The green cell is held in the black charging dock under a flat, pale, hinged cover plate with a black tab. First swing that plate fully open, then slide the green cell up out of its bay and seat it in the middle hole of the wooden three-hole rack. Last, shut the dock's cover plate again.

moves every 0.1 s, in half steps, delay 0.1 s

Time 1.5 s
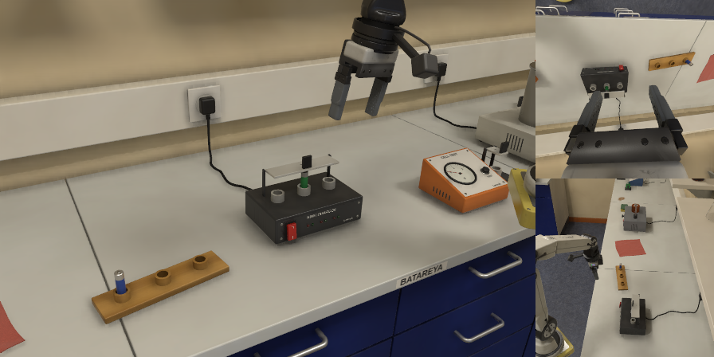C526 R531560424482598503422487439068

hold
R499502507498516501500
R496506520496538502500
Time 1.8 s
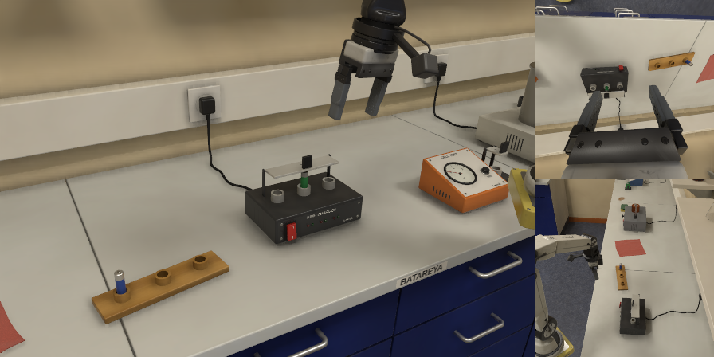C526 R531560424481598503421487440068

R494512534495562504500
R491514542492582506496
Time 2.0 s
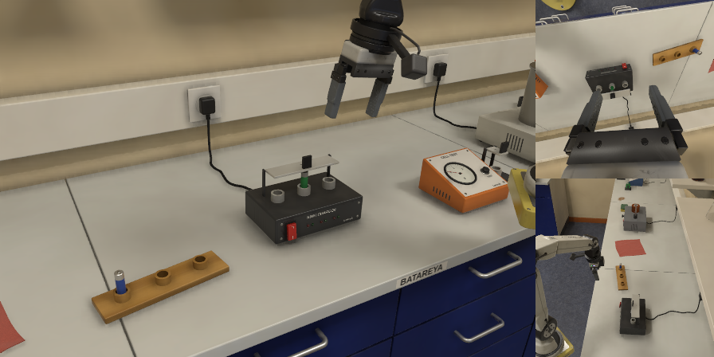C526 R531561426481598504412485455068

R489514547491594509500
R490514549490596511494
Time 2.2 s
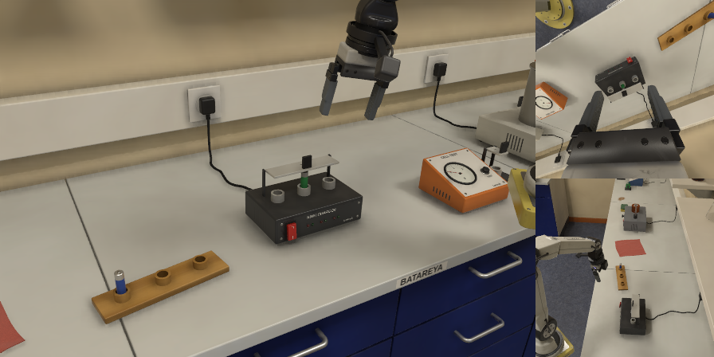C526 R530562431481598507403482486064

R490516549490596511500
R491518551490596511495
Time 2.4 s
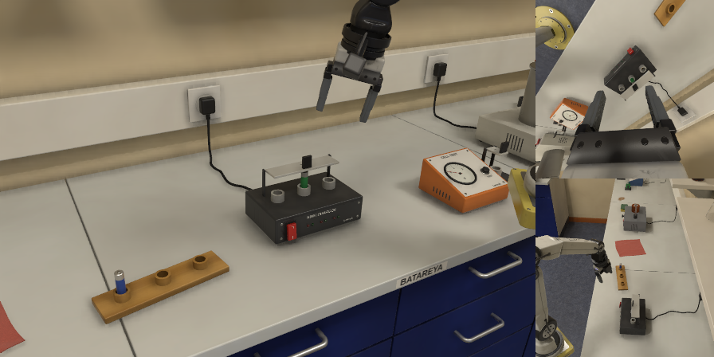C526 R529564437480597511405478522058

R490518549489596514500
R490520549490596516494
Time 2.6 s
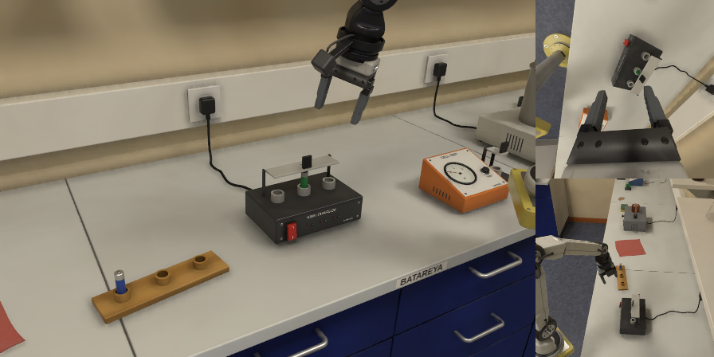C526 R528566442480597514420476555053

R490522549488598517500
R489524547488598517494
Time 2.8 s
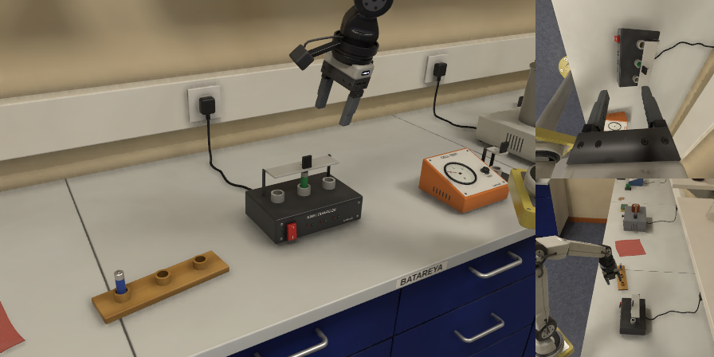C526 R527568447480596517446474580047

R490526545488596517500
R490528545489594519494
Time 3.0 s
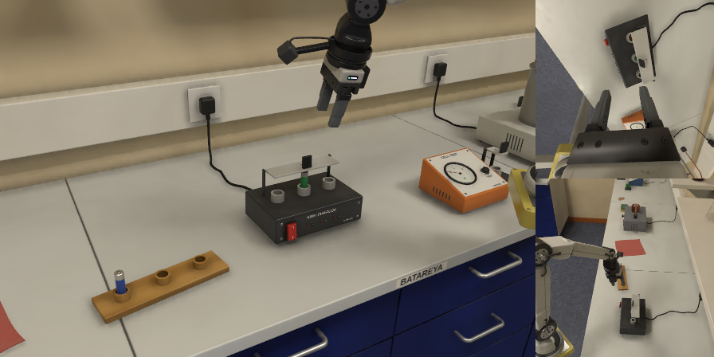C526 R525571452481596520479476595041

R491532542489594519500
R490534540490594520500
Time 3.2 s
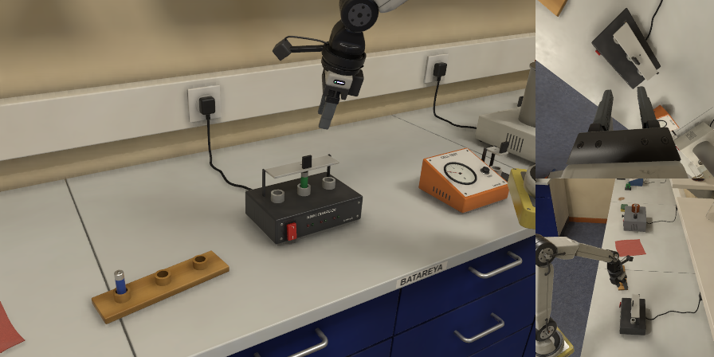C526 R524574457482596523515480597035

R490536536490592520500
R490540531489588519500
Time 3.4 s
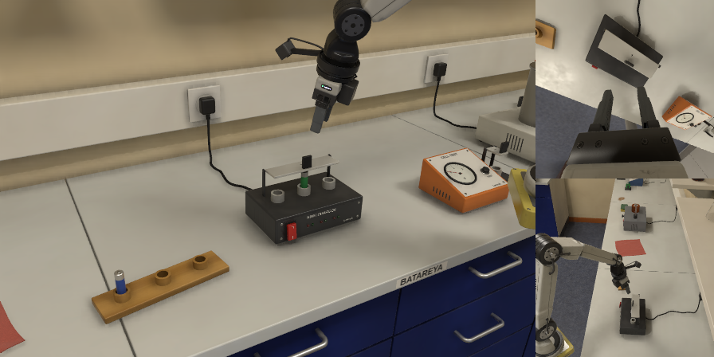C526 R523578461483595525548486586035

R493540523490578516500
R496534515492562515497
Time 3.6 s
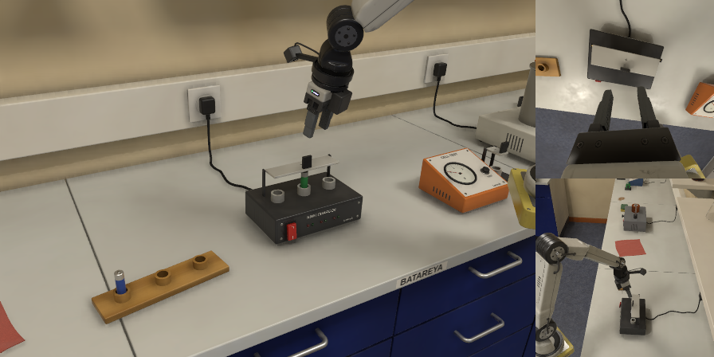C526 R522582464485595526573493568035

R497522508496540511497
R499510503498518505500
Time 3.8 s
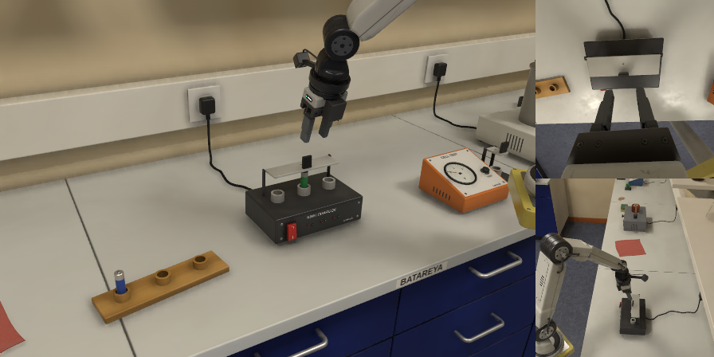C526 R522586466486595526586499551032

hold
hold
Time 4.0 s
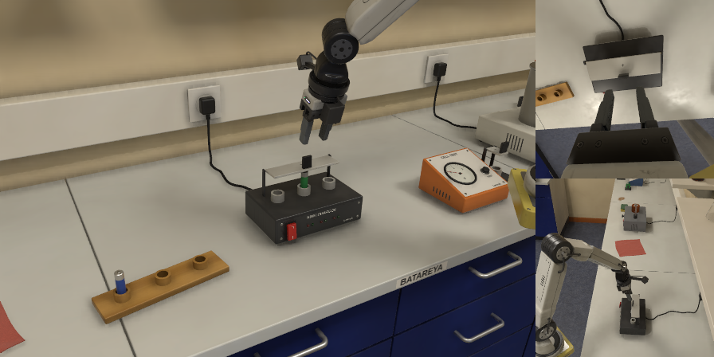C526 R522586466485595527588500547032

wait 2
R495516504499500498497
R491534509499500498496
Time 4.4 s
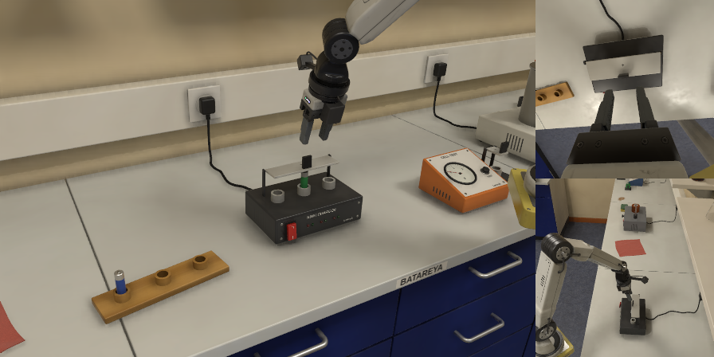C526 R522586466485595527588500548032

R491546513500500500500
R491550513
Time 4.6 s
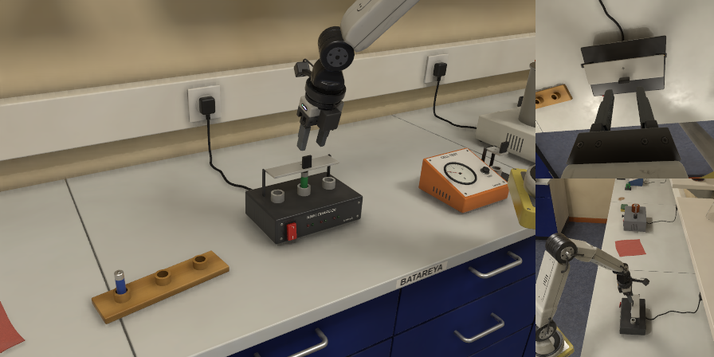C526 R521591467486595526588500547032

R494540510
R496524506
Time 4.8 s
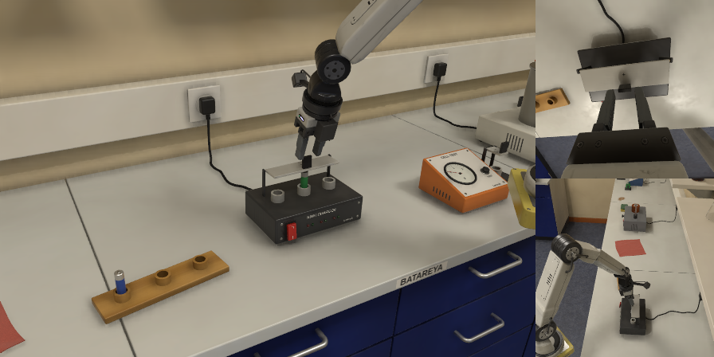C526 R520596469486595526588500547028

R499510503
R501502502
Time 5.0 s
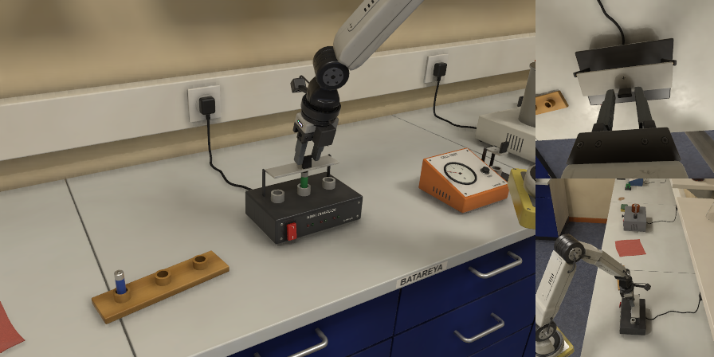C526 R519598469486595526588500547028

hold
R500500500500500500497
R500500500500500500496
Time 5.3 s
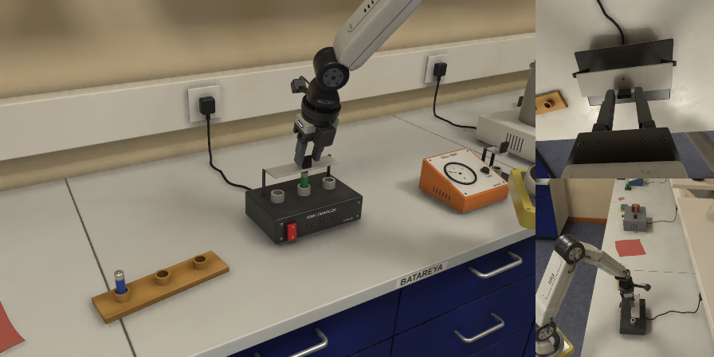C526 R520598469486595526588500547028

hold
R500500500500500500497
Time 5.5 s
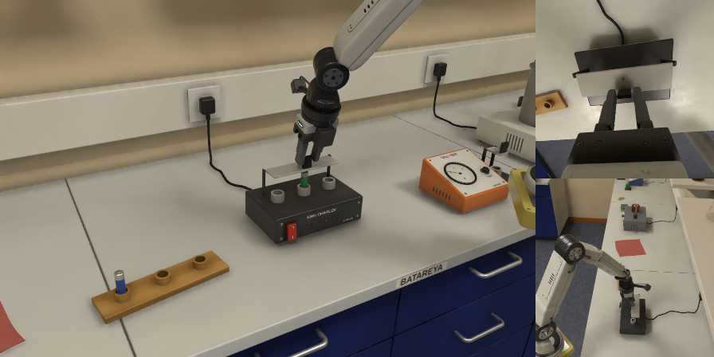C526 R520598469486595526588500547024

hold
R500500500500500500497
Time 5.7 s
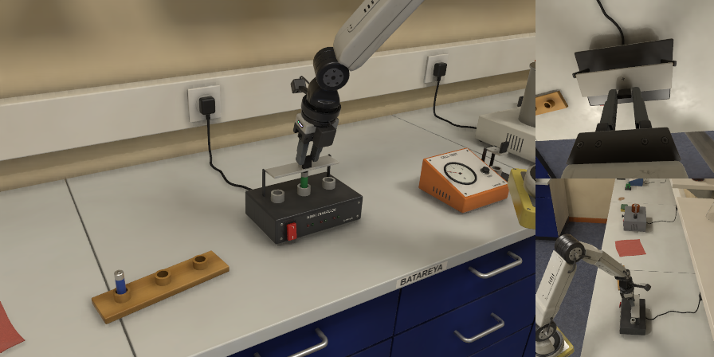C526 R519598469486595526588500547021

hold
hold
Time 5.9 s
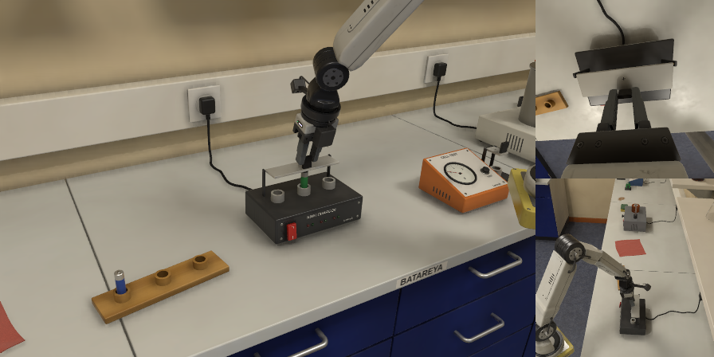C526 R519598469486595526588500547020

R501498502
R498494505497500499500
R494486512496500495496
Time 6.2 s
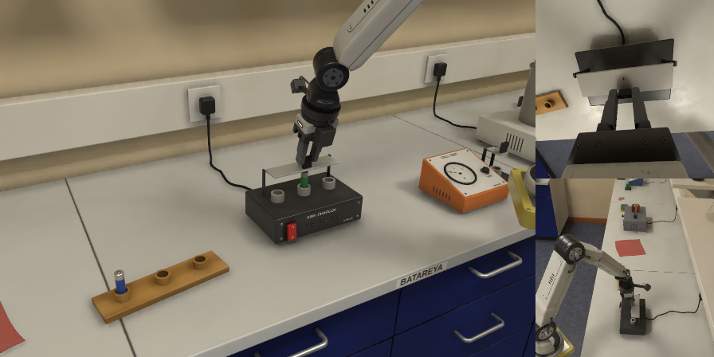C526 R519598469486595526588500547020

R490482520494500496509
R486482527492500497500
